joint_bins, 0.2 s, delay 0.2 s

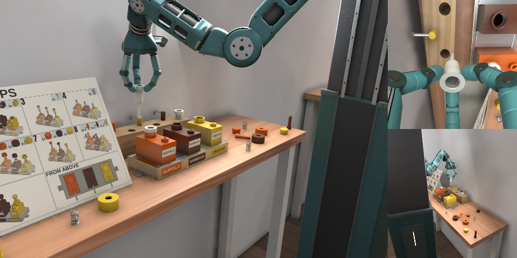R joints 44 31 89 -35 -97 -130, 385 -383 205, 0 -1 -100, 27 96 -1, 26, tips 0 -21 151, 18 11 151, -18 10 152. Torso joints 813. Base. Camera 826 513 397, -55 -78 -30, -82 57 4

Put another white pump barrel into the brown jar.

130 112 161 127 116 114 19 128 128 128 128 128 128 128 128 128 128 128 128 128
